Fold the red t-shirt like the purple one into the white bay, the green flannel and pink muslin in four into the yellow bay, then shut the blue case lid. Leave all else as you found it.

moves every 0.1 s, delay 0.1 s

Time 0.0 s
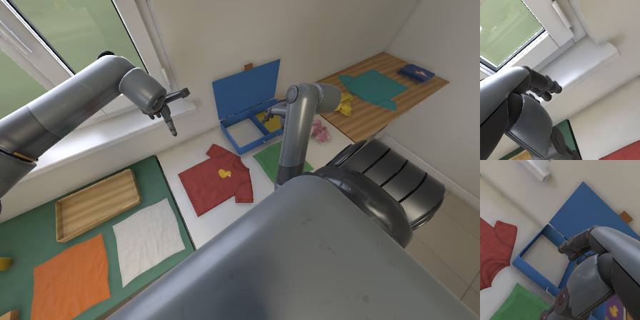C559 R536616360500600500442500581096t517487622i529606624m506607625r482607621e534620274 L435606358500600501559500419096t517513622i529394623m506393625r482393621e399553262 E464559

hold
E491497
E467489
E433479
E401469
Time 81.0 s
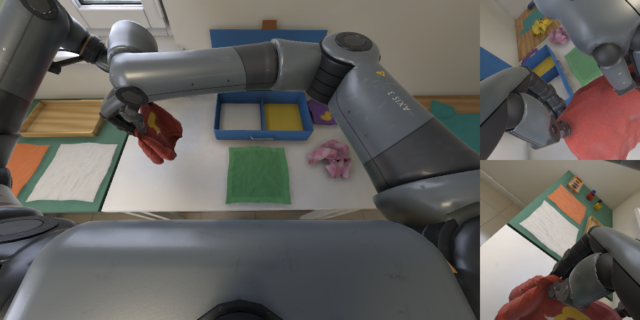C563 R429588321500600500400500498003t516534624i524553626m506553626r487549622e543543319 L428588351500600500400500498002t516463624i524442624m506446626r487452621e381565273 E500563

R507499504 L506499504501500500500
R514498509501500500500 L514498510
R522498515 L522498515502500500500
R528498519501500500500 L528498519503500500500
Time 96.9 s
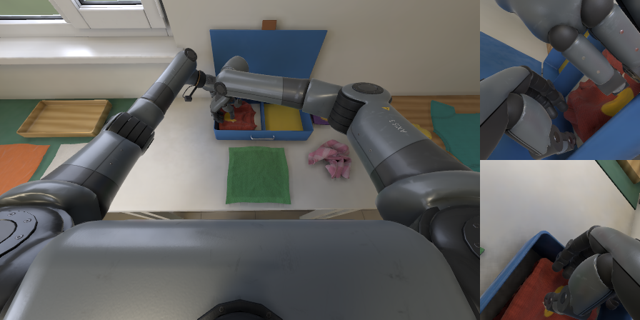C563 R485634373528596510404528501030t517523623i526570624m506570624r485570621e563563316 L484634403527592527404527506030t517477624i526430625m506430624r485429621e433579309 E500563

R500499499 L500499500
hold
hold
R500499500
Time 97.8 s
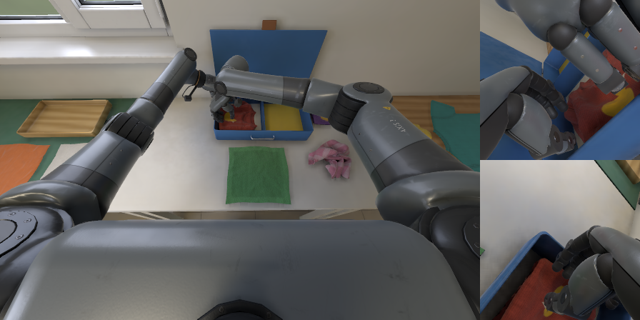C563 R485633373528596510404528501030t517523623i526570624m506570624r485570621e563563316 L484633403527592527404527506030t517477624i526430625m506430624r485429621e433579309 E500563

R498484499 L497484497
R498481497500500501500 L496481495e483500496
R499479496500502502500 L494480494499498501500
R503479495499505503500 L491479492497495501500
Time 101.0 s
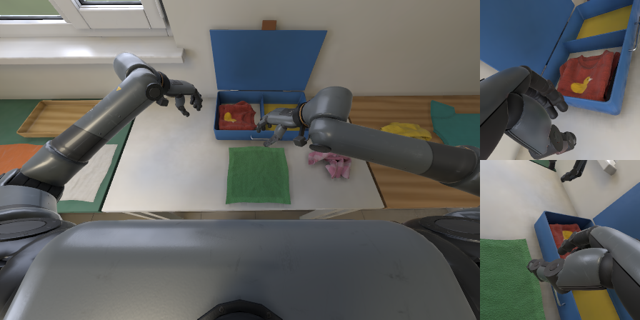C563 R529612333500600500428500570041t566555610i530613619m506610627r483596623e623562268 L455612364501600500431501428030t517477624i526430625m506430624r485429621e389581274 E500563

Rt488525481i501509492m500516487r498520487
Rt491508495i500503497m500505494r499508493
Rt498495507i499494506m500475514r501490508
Rt492488514i498486512m500419512r505445518
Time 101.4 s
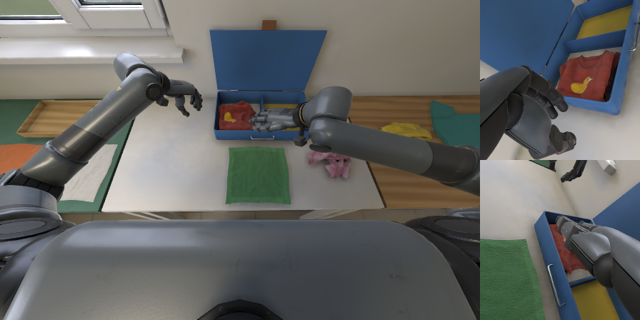C563 R528612333500600500428500570026t561600576i533639600m506647607r479638603e623562269 L455612364501600500431501428030t517477624i526430625m506430624r485429621e389581274 E500563

Rt483482516i497474518m500396473r508405492
Rt477483512m500422445r507413452
Rt484487508r503453440
Rt490494501i499494503
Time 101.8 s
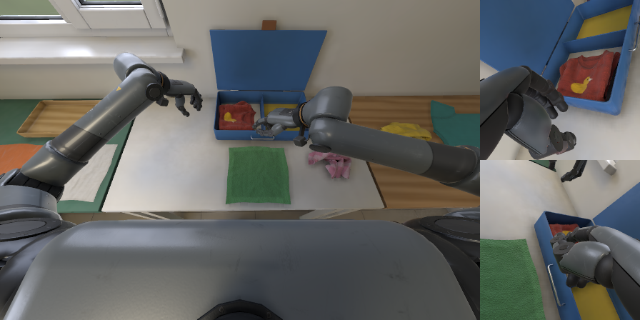C563 R528612333500600500428500570000t546584592i530616618m506543591r487547599e623562269 L455612364501600500431501428030t517477624i526430625m506430624r485429621e389581274 E500563

Rt496497501m500500493
Rm500501495r500500496
R498501505500502500500t499499500
R496502514500505500500
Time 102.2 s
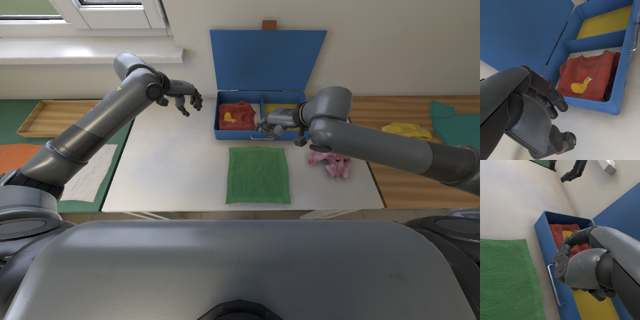C563 R529612333500600500428500570000t536578595i530611620m506539567r487537560e623562268 L455612364501600500431501428030t517477624i526430625m506430624r485429621e389581274 E500563

R493503525500509500500
R491505535500513500500
R490507540500516500500
R490508540501516500500
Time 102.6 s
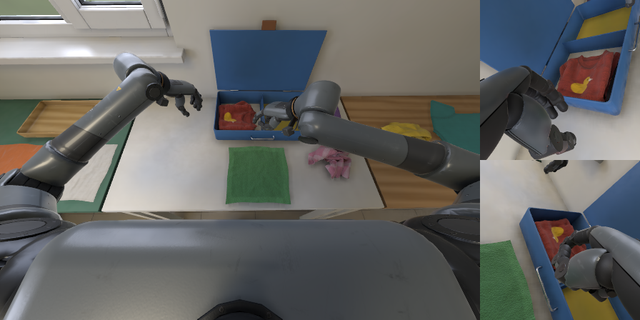C563 R526614343500600500438500579000t535577594i530610620m506540565r487537559e617570276 L455612364500600500431501428030t517477624i526430625m506430624r485429621e389581274 E500563

R490508540501516500500
R489509540501516500500
R489510540501515500500
R490511540501514500500
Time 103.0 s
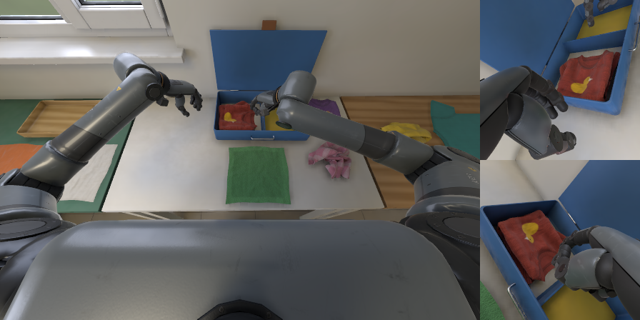C563 R521617361500600500459500591000t535577594i530610620m506540565r487537559e606578287 L455612364500600500431500428030t517477624i526430625m506430624r485429621e389581274 E500563

R491511540501514500500
R490511539501514500500e470504522
R490513539501513500500
R491513540501513500500
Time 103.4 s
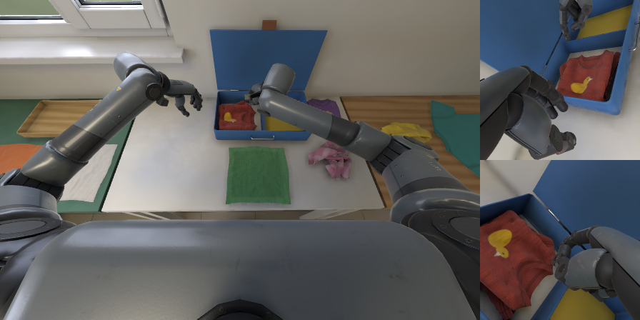C563 R517622379500600499480501598000t535577594i530610620m506540565r487537559e592582297 L455612364500600500431500428030t517477624i526430625m506430624r485429621e389581274 E500563

R492512534501512500500
R494509526501509499500
R497506515501505500500
R499502506501502500500
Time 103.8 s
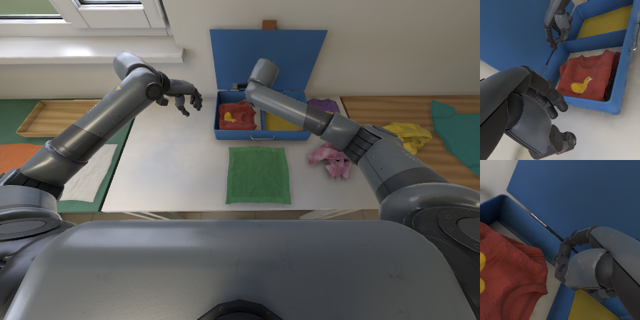C563 R513627393500600499496501600000t535577594i530610620m506540565r487537559e578582304 L455612364500600500431500428030t517477624i526430625m506430624r485429621e389581274 E500563

hold
hold
Rt500501499
Rt507489509
Rt510479517
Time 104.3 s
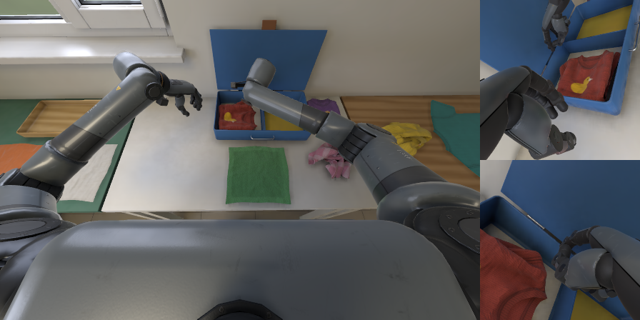C563 R513628395500600500498500600000t535577594i530610620m506540565r487537559e577582305 L455612364501600500431501428030t517477624i526430625m506430624r485429621e389581274 E500563

Rt510479516
Rt513477512
Rt515472509
Rt515471506
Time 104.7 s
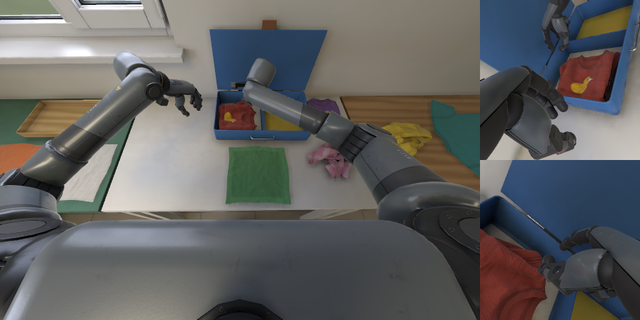C563 R513628395500600500498500600003t547556611i530610620m506540565r487537559e577582305 L455612364501600500431501428030t517477624i526430625m506430624r485429621e389581274 E500563

Rt516470502
Rt516469497
Rt515471493
Rt514475490
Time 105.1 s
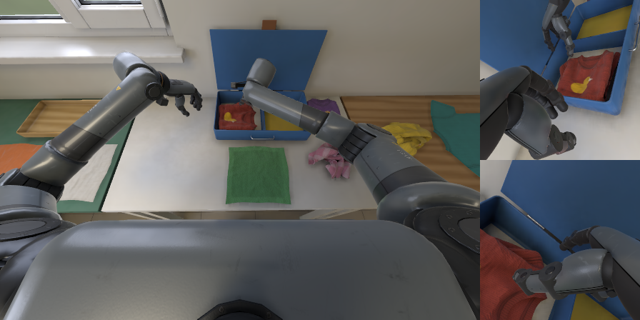C563 R513628395500600500498500600039t567520616i530610620m506540565r487537559e577582305 L455612364501600500431501428030t517477624i526430625m506430624r485429621e389581274 E500563

Rt513483489
Rt512490489
R500501500t512495489
R496503502501500500500t511498490
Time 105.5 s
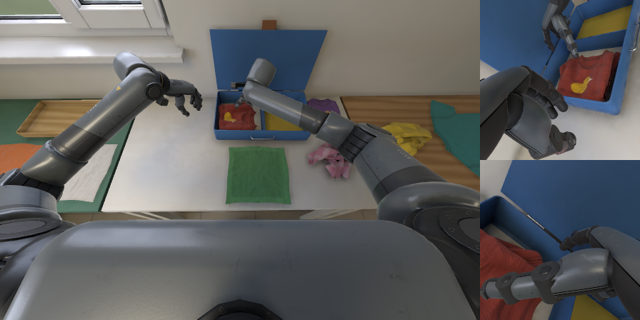C563 R513628395500600500498500600064t584495604i530610620m506540565r487537559e577582305 L455612364501600500431501428030t517477624i526430625m506430624r485429621e389581274 E500563

R492507504t511501490
R489511506502500500500t510503490
R488514507502500500500t510504490
R492515505502500500500t509504490
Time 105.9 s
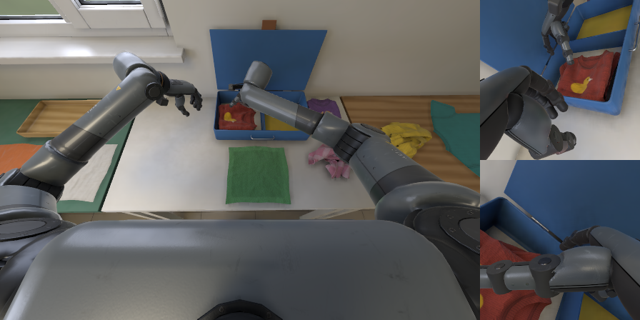C563 R510631397500600502498498600064t598494592i530610620m506540565r487537559e573583306 L455612364500600500431501428030t517477624i526430625m506430624r485429621e389581274 E500563

R497516504t509504489 L500500500
R499517502t508505489
R500516501t508505489
R500515500t507505489
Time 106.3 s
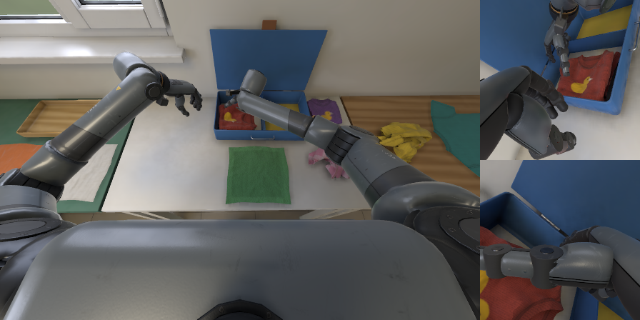C563 R507638399500600503498497600059t609500579i530610620m506540565r487537559e569585305 L455612364500600500431501428030t517477624i526430625m506430624r485429621e389581274 E500563

R500514500t507505488
R500513500t506506488e498501499
R500512500t505506488
R501510500t505506488
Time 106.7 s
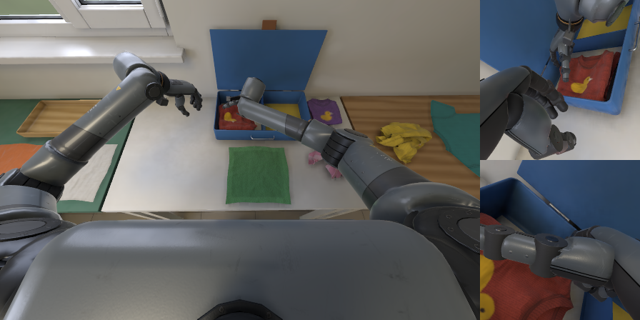C563 R507645399500600503498497600053t618506564i530610620m506540565r487537559e567586305 L455612364501600500431501428030t517477624i526430625m506430624r485429621e389581274 E500563

R500509500t504506488
R500507500t504506487
R500505500t503507488
hold
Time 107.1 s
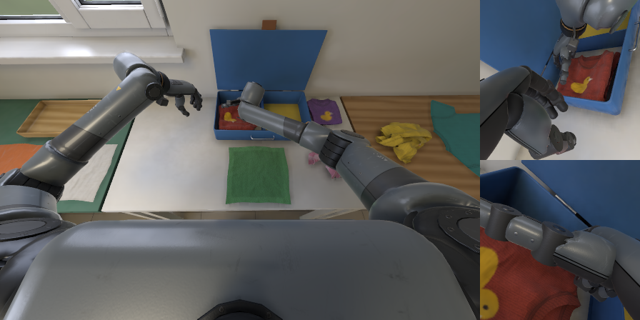C563 R507649399500600503498497600045t623513549i530610620m506540565r487537559e566587304 L455612364501600500431501428030t517477624i526430625m506430624r485429621e389581274 E500563

hold
hold
hold
hold
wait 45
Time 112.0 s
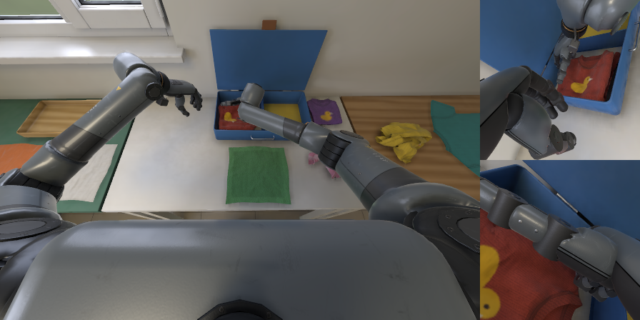C563 R507649399500600503498497600040t625518541i530610620m506540565r487537559e566587304 L455612364501600500431501428030t517477624i526430625m506430624r485429621e389581274 E500563

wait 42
R500501498
R500502496
R501503494
R501502492
R500501492499500500500
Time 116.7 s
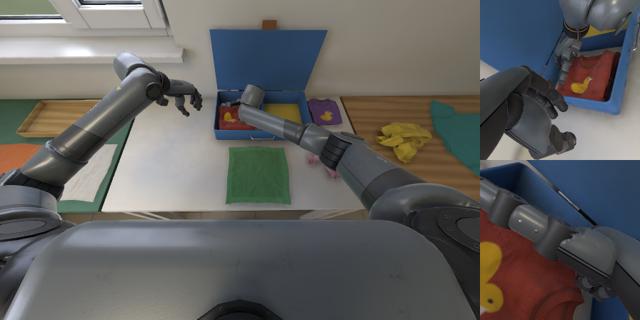C563 R507650398500600503498497600040t625518541i530610620m506540565r487537559e567588303 L455612364501600500431501428030t517477624i526430625m506430624r485429621e389581274 E500563

R499500492498500500500
R500500492496500500500
R500499492494500500500
R500499492494500500500
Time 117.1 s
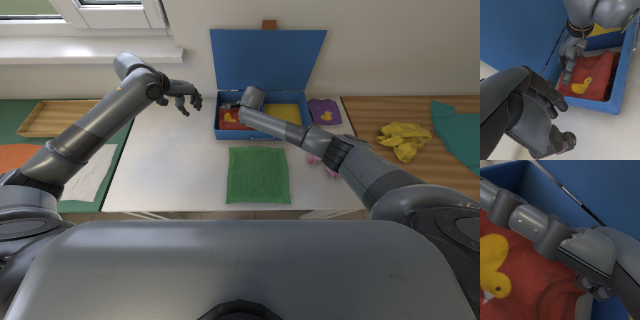C563 R507650394500600501498499600041t625518541i530612620m506540565r487537559e569589302 L455612364501600500431501428030t517477624i526430625m506430624r485429621e389581274 E500563

R500498492494500500500
R501497492493500500500
R501496493494500500500
R500497494495500500500
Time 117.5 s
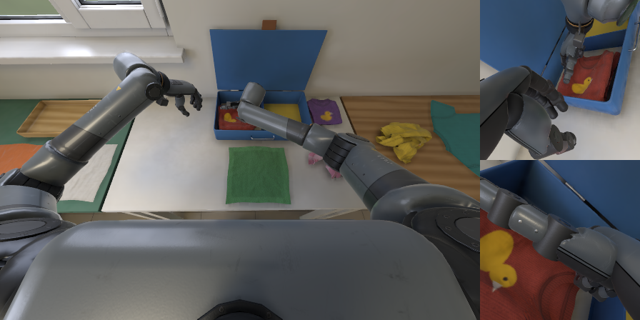C563 R508649390500600492498508600042t625518541i530613619m506540565r487537559e569588303 L455612364501600500431501428030t517477624i526430625m506430624r485429621e389581274 E500563

R500497496496500499500
R500498498
R500500499499500500500
R500500500
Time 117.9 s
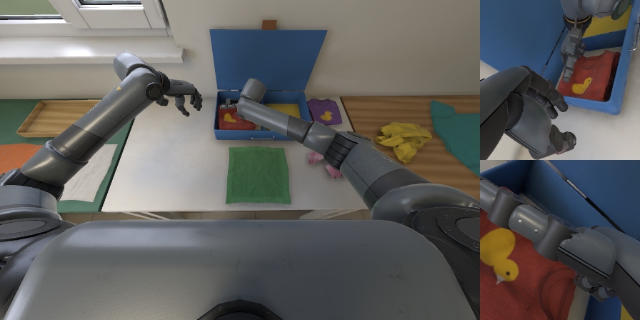C563 R508648388501599487499513599041t625518541i530612620m506540565r487537559e569587304 L455612364501600500431501428030t517477624i526430625m506430624r485429621e389581274 E500563

hold
hold
hold
R500500503
R500499507
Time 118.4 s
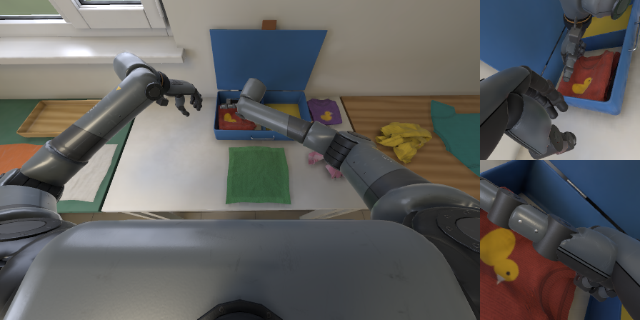C563 R508648388500599486499514599041t625518541i530612620m506540565r487537559e569587304 L455612364501600500431501428030t517477624i526430625m506430624r485429621e389581274 E500563

R500497510
R500494511501500500500
R500490507504500500500e504494503
R501485503508500500500e512498499
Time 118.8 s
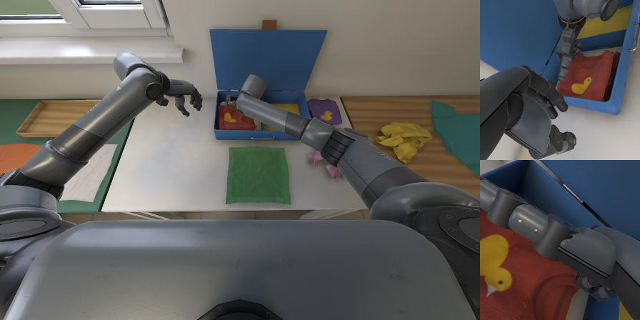C563 R508647392500599487499513599040t625518541i530610620m506540565r487537559e567586305 L455612364501600500431501428030t517477624i526430625m506430624r485429621e389581274 E500563

R504481500511500500500
R506478499512500501500
R509476497
R513476495502500500500
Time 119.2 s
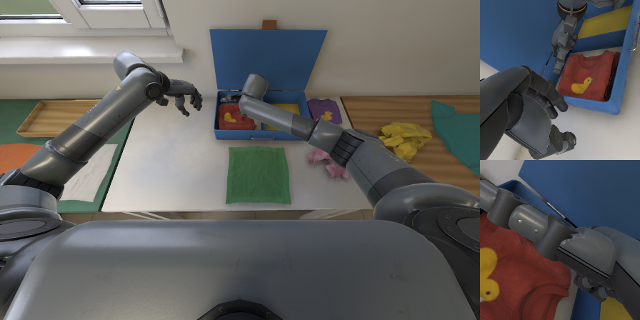C563 R509638394500600502499498600040t625518541i530610620m506540565r487537559e574586304 L455612364501600500431501428030t517477624i526430625m506430624r485429621e389581274 E500563

R517476492
R522476487
R527474483
R529474480e533489487
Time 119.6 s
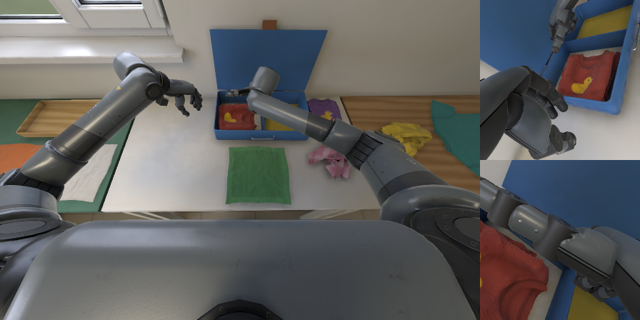C563 R517628390500600504499496600040t625518541i530610620m506540565r487537559e584584301 L455612364501600500431501428030t517477624i526430625m506430624r485429621e389581274 E500563

R526479482
R520485487
R510492493
hold
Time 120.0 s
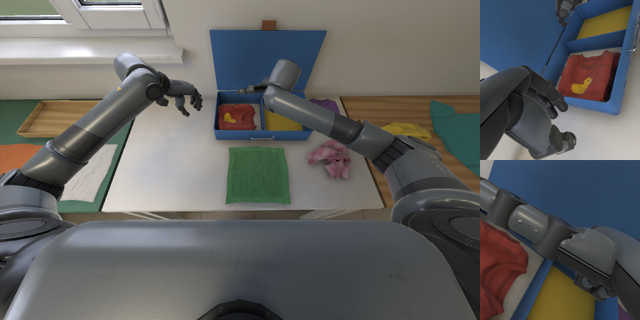C563 R527618383500600504498496600040t625518541i530610620m506540565r487537559e595581295 L455612364501600500431501428030t517477624i526430625m506430624r485429621e388581274 E500563

R500500500
hold
Ri499495503m500499505r500499505
Rm500500507r500500507
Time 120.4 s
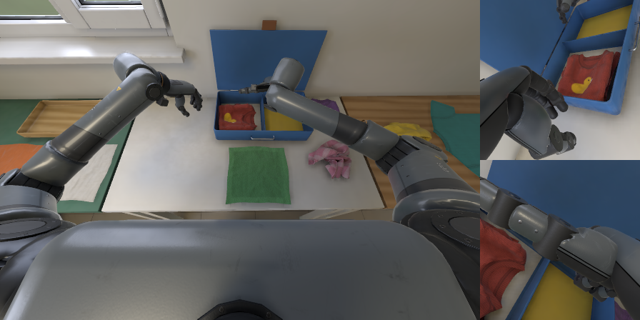C563 R528618382500600504498496600040t625518541i530610620m506540565r487537559e596580295 L455612364501600500431501428030t517477624i526430625m506430624r485429621e389581274 E500563

Ri499495503m500501507r500500507
Ri500496502m500501507r500501507
Ri500499500m500502507r500501507
Ri500501500m500502508r500501507
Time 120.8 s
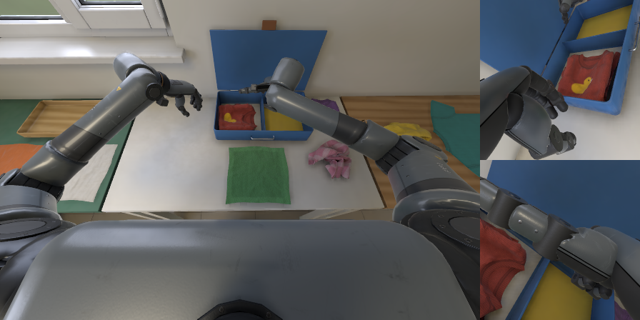C563 R528618382500600504499496600038t625518541i529605624m506540573r487537567e596580295 L455612364501600500431501428030t517477624i526430625m506430624r485429621e389581274 E500563

Rm500503508r500502507
Rm500503508r500502507
Rm500504508r500503507
Rm500504508r500503507
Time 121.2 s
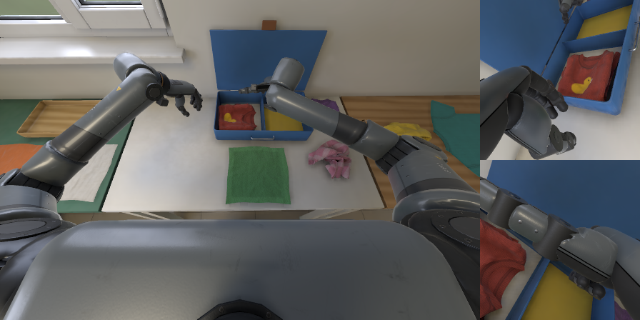C563 R528618382500600504499496600039t625518541i529606624m506543583r487539576e596580295 L455612364501600500431501428030t517477624i526430625m506430624r485429621e389581274 E500563

Rm500505507r500504507
Rm500505507r500504507
Rm500506507r500505507
R499500500m500506507r500505507
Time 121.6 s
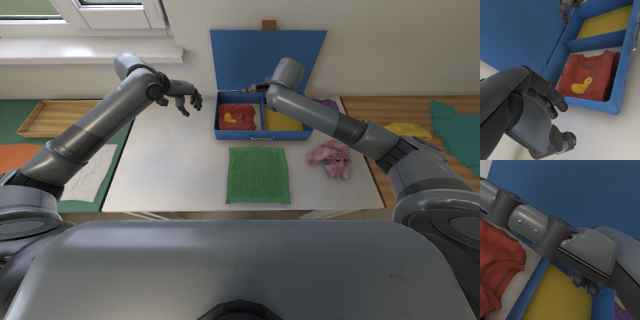C563 R528618382500600504499496600042t625518541i529606623m506548592r487543585e596580295 L455612364501600500431501428030t517477624i526430625m506430624r485429621e389581274 E500563

R496501502m500507507r500506507
R492503505m500507506r500506507
R487504507m500508506r500507506
R483505509499500500500m500508506r499507506
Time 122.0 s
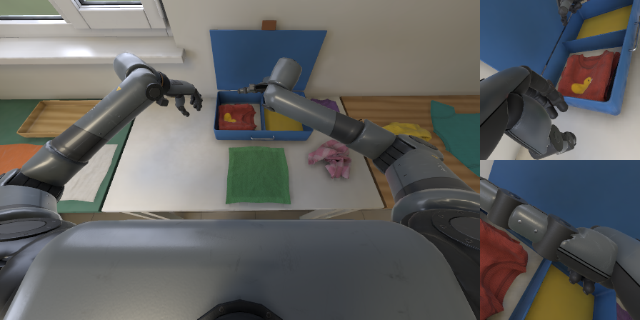C563 R526619383500600504498496600046t625518541i529606623m506556601r487550594e594581296 L455612364500600500431501428030t517477624i526430625m506430624r485429621e389581274 E500563

R481506510m500509506r499508506
R481506510m500509505r499508505
R482506510500501500500m500510505r499509505
R482506510m500510504r499509505
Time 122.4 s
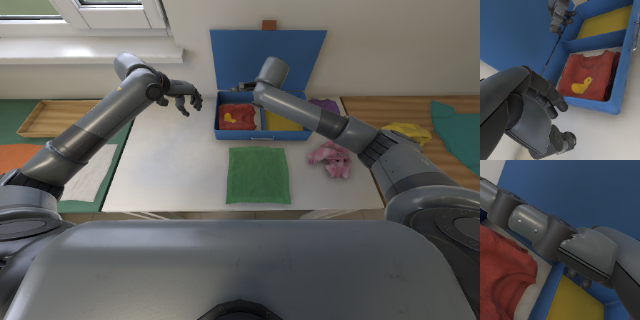C563 R519621387500600502499498600052t625518541i529606623m506567608r486559601e587582300 L455612364500600500431500428030t517477624i526430625m506430624r485429621e389581274 E500563

R482506510500501500500m500510504r499509504
R482505511m500511503r499510504
R482505511499500500500m500510503r499508503
R482506510m500508502r500506503
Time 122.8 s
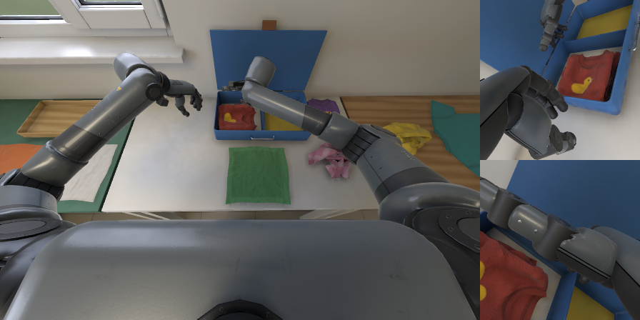C563 R511624392500600502500498600058t625518541i529606623m506580614r485570607e578582305 L455612364500600500431500428030t517477624i526430625m506430624r485429621e389581274 E500563

R481506510m500505502r500504503
R482505510500501500500m500504502r500503503
R486504507m500503502r500503503
R490503505m500503502r500503502
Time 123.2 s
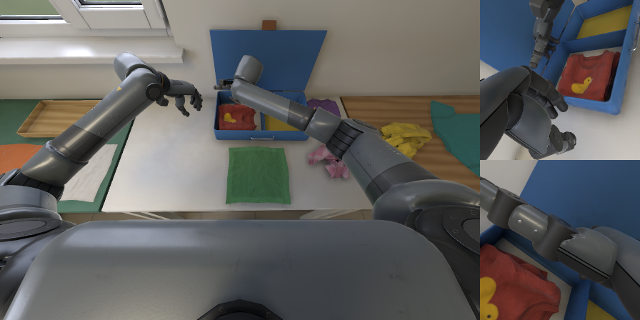C563 R502627396500600500501500600062t625518541i529606623m506588617r485577611e568581308 L455612364500600500431500428030t517477624i526430625m506430624r485429621e389581274 E500563

R495502503m500503502r500503502
Rm500503502r500503502
Rm500503502r500503502
Rm500503502r500503502
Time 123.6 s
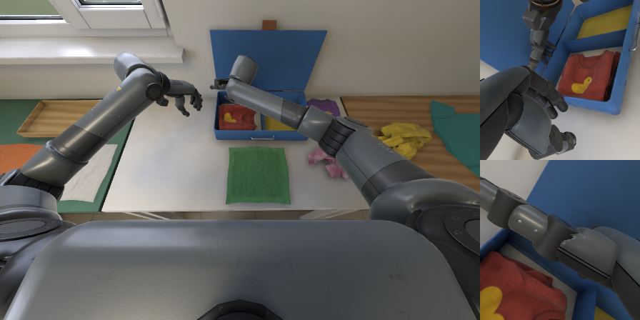C563 R499627398500600500501500600065t625518541i529606623m506593619r484581614e564581309 L455612364501600500431501428030t517477624i526430625m506430624r485429621e389581274 E500563

Rm500503502r500503502
R501501500m500504502r500503502
R501502500m500504502r500504502
R500504501m500504501r500504502e500498502
R499505501m500504501r500504502
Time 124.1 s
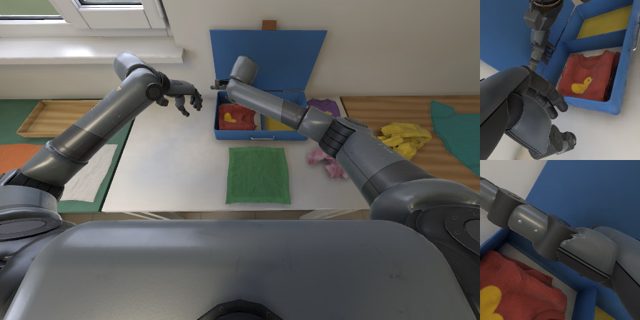C563 R500628398500600500501500600068t625518541i529606623m506599623r484587618e564581309 L455612364501600500431501428030t517477624i526430625m506430624r485429621e389581274 E500563

R500505502m500504501r500504501
R500506501m500504501r500504501
R500506501m500504501r500504501
R500505501m500504501r500504501
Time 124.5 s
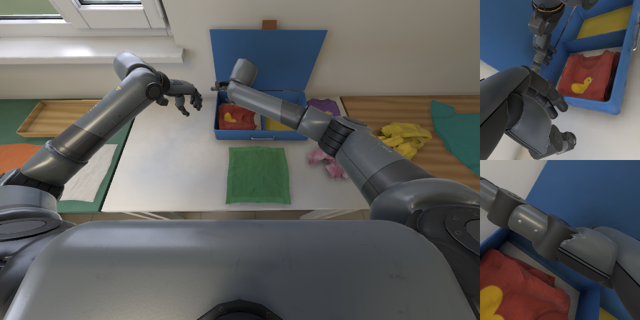C563 R500631399500600500501500600070t625518541i529606623m506603624r483592619e564580309 L455612364501600500431501428030t517477624i526430625m506430624r485429621e389581274 E500563

R499505501r500504501
R499505501r500504501
R500504501r500504501
R500503501r500504501
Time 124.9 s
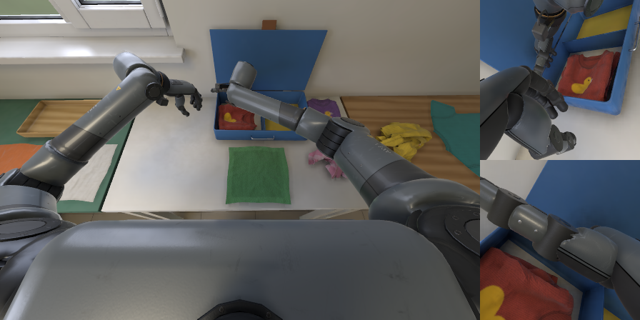C563 R499633399500600500501500600072t625518541i529606623m506607625r483597621e563581309 L455612364501600500431501428030t517477624i526430625m506430624r485429621e389581274 E500563

Rr500504500
Rr500505500
Rr500505500
hold
